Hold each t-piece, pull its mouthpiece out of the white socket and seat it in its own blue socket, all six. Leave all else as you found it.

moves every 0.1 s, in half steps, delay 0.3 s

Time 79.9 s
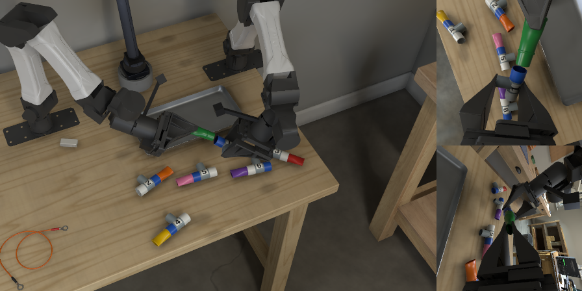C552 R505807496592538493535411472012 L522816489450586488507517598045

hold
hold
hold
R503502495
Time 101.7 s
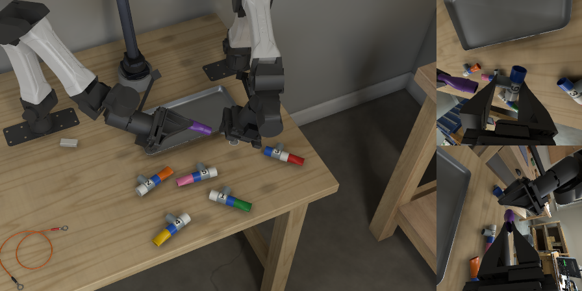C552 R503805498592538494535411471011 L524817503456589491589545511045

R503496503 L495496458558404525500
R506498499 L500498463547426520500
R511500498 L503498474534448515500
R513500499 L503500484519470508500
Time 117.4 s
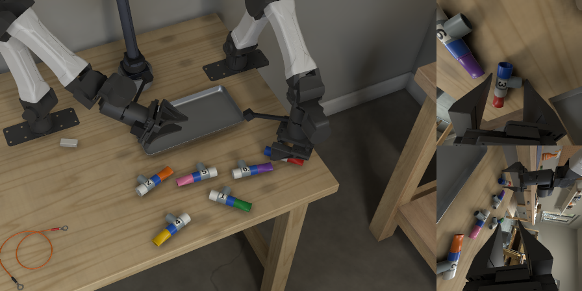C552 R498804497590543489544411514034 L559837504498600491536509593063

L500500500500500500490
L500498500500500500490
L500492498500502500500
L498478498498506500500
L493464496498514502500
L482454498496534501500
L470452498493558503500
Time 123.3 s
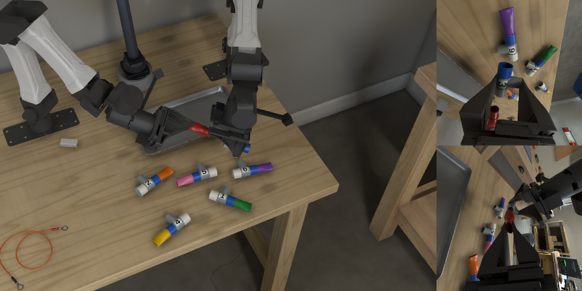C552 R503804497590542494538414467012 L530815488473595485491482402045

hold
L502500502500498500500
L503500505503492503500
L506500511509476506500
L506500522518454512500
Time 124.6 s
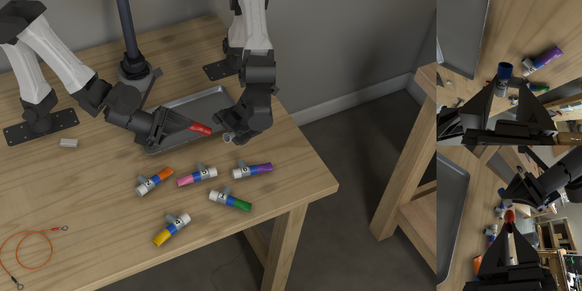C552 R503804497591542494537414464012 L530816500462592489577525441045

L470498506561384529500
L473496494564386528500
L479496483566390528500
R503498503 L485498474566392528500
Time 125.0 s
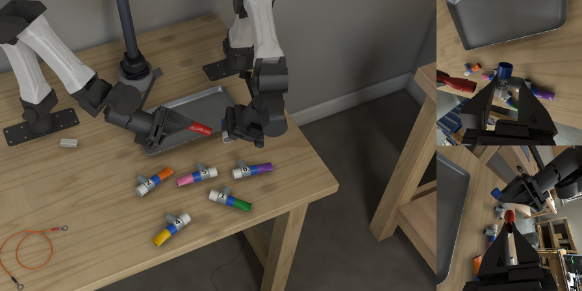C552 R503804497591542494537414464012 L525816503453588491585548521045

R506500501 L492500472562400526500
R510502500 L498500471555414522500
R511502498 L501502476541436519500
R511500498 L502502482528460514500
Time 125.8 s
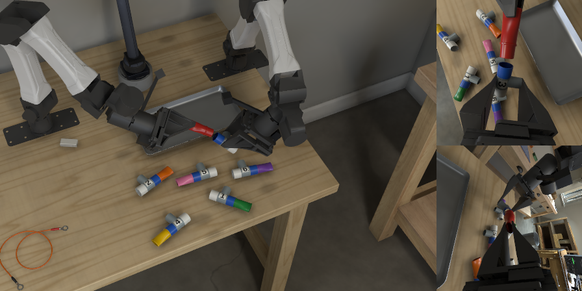C552 R504805498591542495537415464012 L522816497441580490509518598045

hold
R513498495
R520500492
R522502492
R518504494
R509510494
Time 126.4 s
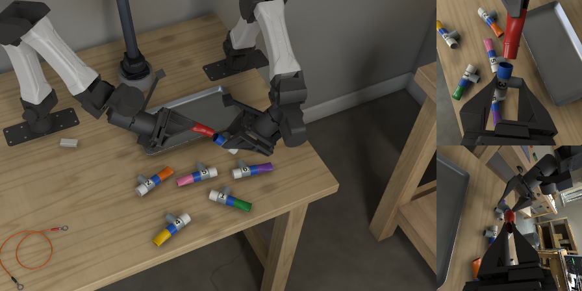C552 R505805497591542495537415464012 L522816496441580490508518598045

R501514494
R497520497
R494526499 L498498500502498502500
R498520498 L498494500501496496500
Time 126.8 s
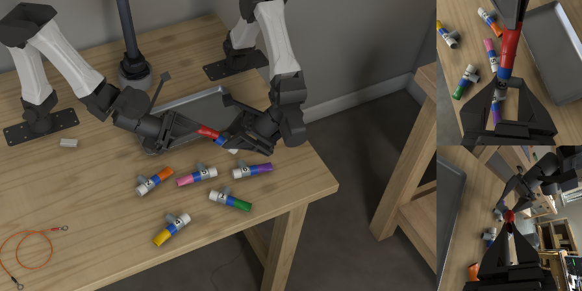C552 R508806496591541494537414464012 L523816496441580490508518598045

R504510501 L498492500500494490500
R506504501 L500490500501492484500
R508498500 L500490502502490480500
R508496500 L500492502502492482500
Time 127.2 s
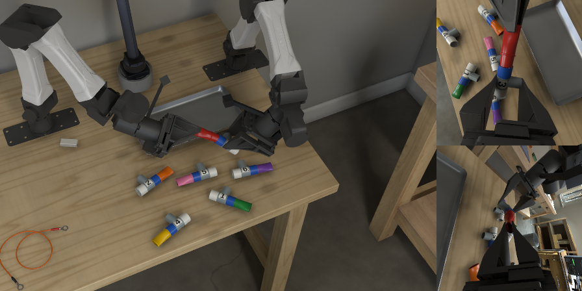C552 R508809496591540494535414464012 L523816496444582490507517598045

R508496502 L500494502501494488500
hold
R504496499 L496496501500498498500
hold
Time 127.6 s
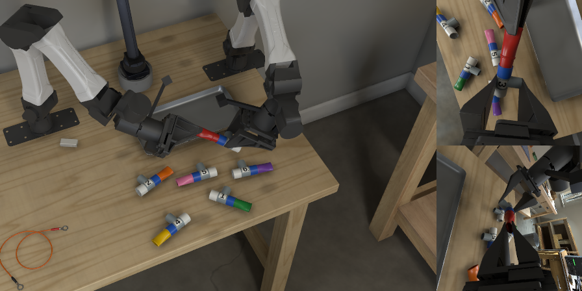C552 R509809496591541494537414464012 L524815496455588488505516599045

L494496501500500502500
R505496497 L490492500499502506500
R508502493500504500500 L471476504499504516500
R512508490498506502500 L447458509496508528500
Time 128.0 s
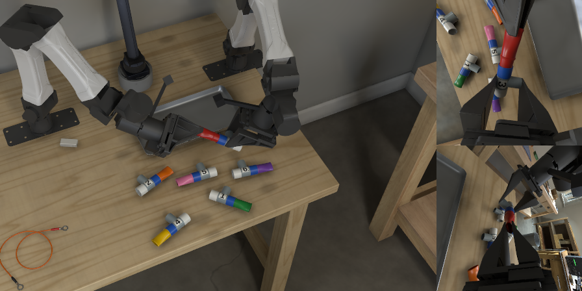C552 R509809496591542494537415464012 L524815496458590488504516599045

R515512487491506504500 L428442513495510542500
R514516483480504506500 L419432517497512553500
R512516482458492507500 L414424520498512559500
R510512482432480510500 L411418522501512564500
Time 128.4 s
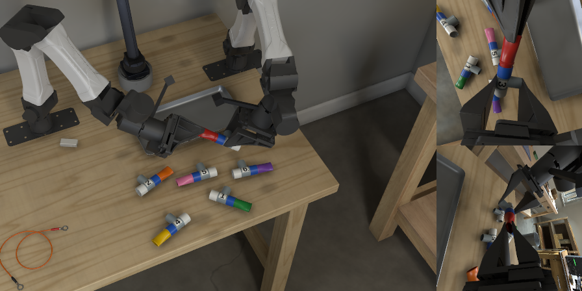C552 R510809496591542494537414464012 L522814496456589487505517598045

R510508484412470510500 L411416524504510568500
R509504486404468508500 L413416526503510570500
R509500488410468507500 L410416528504508568500
R509498488425476505500 L408414529505508562500
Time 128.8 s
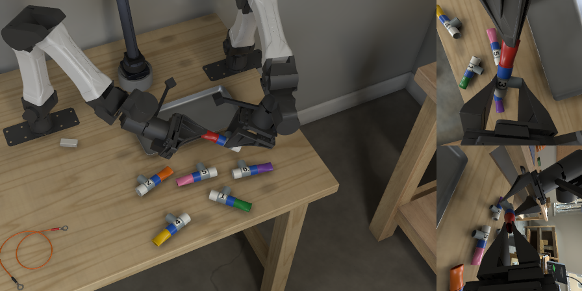C552 R512810495590542492542409492012 L522814496455588485507520598045

R509498488478500499500 L406414529506508557500
R507500487528522496500 L410418528506506550500
R506498491538524494500 L434444521508504541500
R503494495524514493500 L465472511506500528500
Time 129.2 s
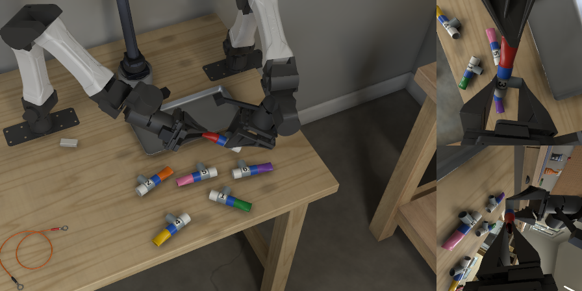C552 R512810495590543492542419541012 L522814496455588486508520598045

R500490500511504496500 L497500505506496511500
R497488505507500497500 L520522500505492495500
L525524499504492491500
R500488502505500497500 L519518498
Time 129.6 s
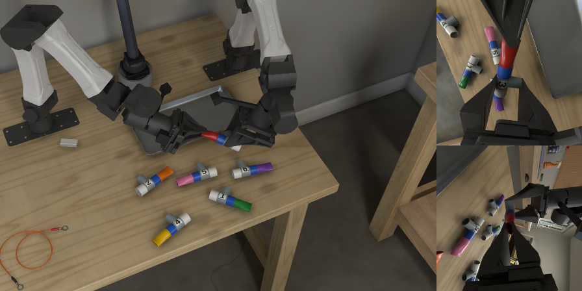C552 R511810496590542493543413523012 L523814496459590487508518598045

R502488498 L507508497501496496500
R505488497501502494500 L498500498500498502500
R505488497 L498498498500498502500
hold
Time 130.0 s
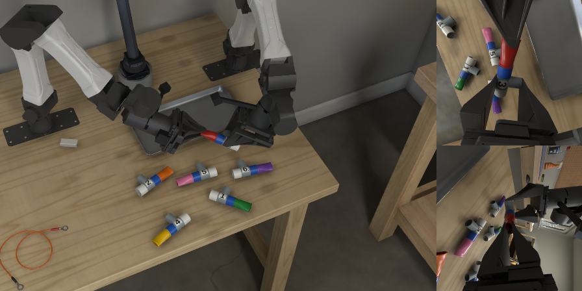C552 R510810496590543494544413522012 L523816497459590488506516598045

hold
R505488497501502496523
hold
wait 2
R498488498
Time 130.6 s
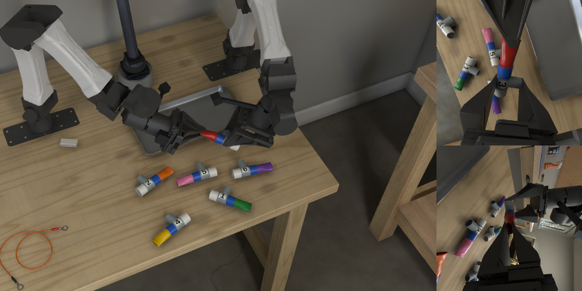C552 R510810496590543494543413522012 L523815497458590488506517598045

R486482499
R467480501502504498500 L509502498498500498500
R446480503506508501500 L523508497497502493500
R438482505508510502500 L548516494496506483500
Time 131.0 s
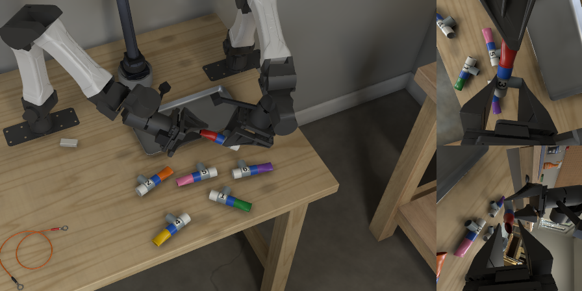C552 R510809496590542494543412521035 L523815497458590488506517598045

R443484506508510502500 L579524494493512474500
R460490506506508501500 L605530498495516466500
R479496504503506503500 L620532505498520463500
L627534511500522461500
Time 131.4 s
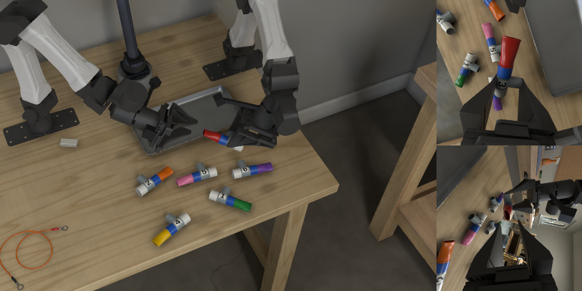C552 R502806496590542491543412518035 L527817497461591487508518598045

L623534516502522462500
L610540519505520466500
L592544520506516473500
L564550516506512483500
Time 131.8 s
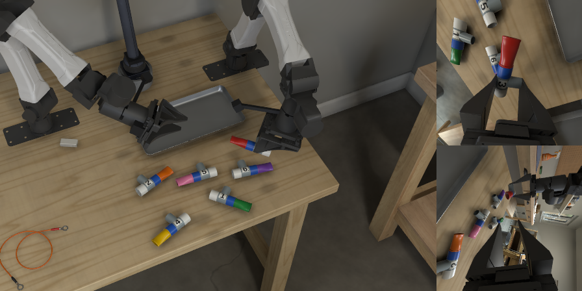C552 R498804497590543489544411515035 L547822497481597488523517596045

L534550511504506491500
L515544507
L505532503
L502520500
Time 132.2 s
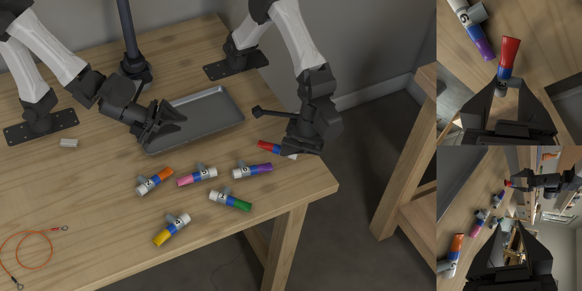C552 R498804497590543489544411515035 L565830500498600492536509593045

hold
hold
hold
L502502502500502498519
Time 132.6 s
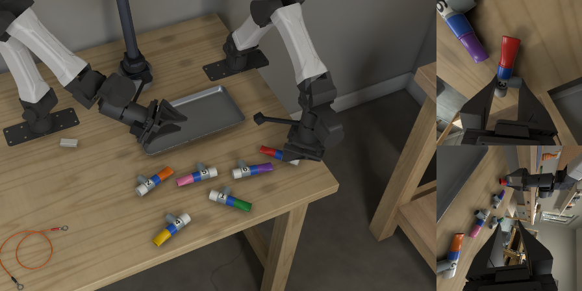C552 R498804497590543489544411515035 L566836501499600492536507593045

hold
hold
hold
L502496500
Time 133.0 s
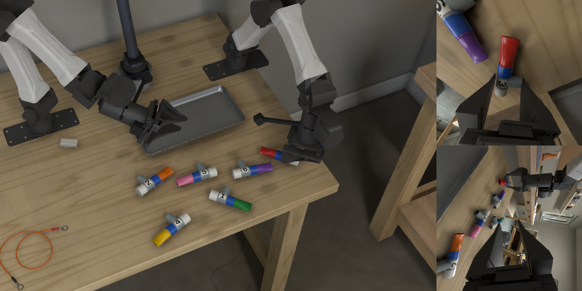C552 R498804497590543489544411515035 L566836501499600493537507593064

L502484500
L502466502
L498444508
L493430521
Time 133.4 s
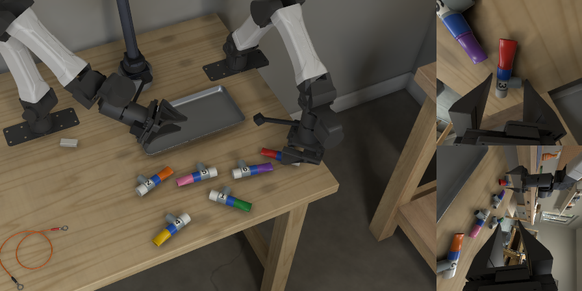C552 R498804497590543489544411515035 L566836501499600493536507593064

L490428539
L485432550
L484438556
L485452552
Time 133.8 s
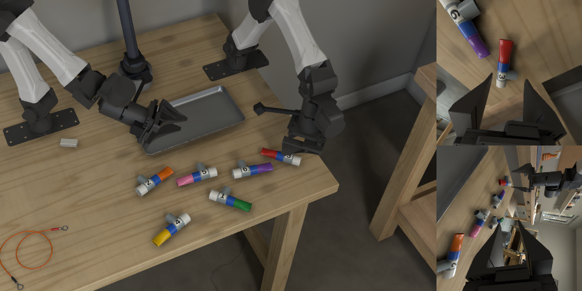C552 R498804497590543489544411515035 L565826503499600493536507593064

L487466542
L492482527
L497492514
hold
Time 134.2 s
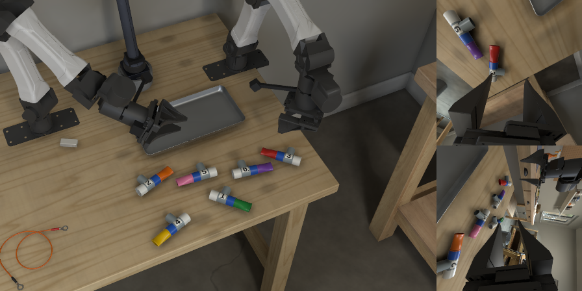C552 R498804497590543489544411515035 L562816512500600492537507593064

hold
hold
hold
hold
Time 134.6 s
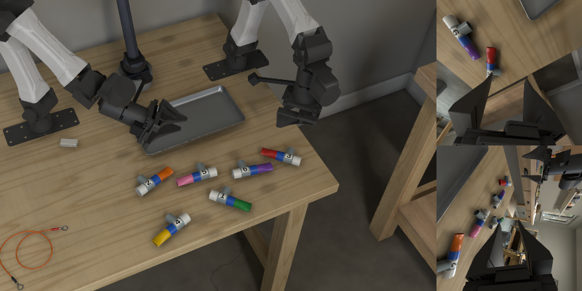C552 R498804497590543489544411515035 L562814515500600492537507593064

hold
hold
hold
hold
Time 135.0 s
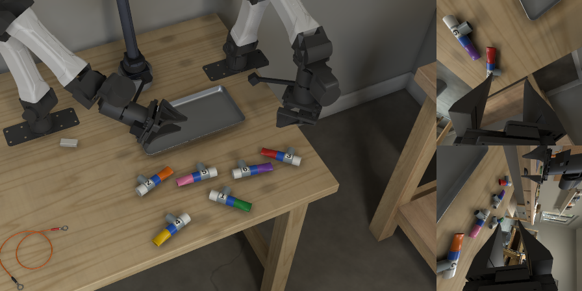C552 R498804497590543489544411515035 L562814515500600492537507593064

hold
hold
hold
hold
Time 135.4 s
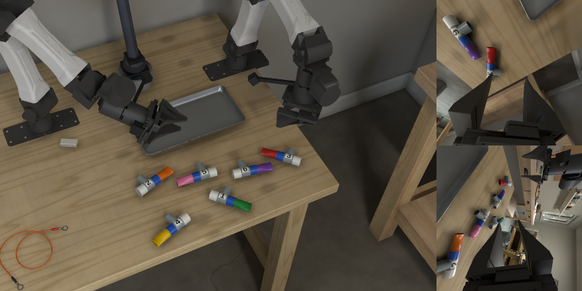C552 R498804497590543489544411515035 L562814515500600492537507593064

done
